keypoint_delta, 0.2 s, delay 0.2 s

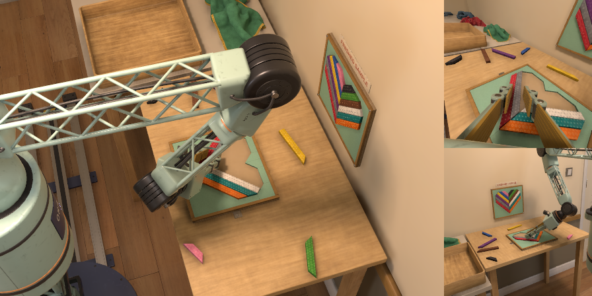R -85 1492 1021, 38 60 71, 88 0 -47, 32. Camera 2343, -3 82 58, 100 3 0

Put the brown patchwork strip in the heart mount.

R499474526489499502491499508
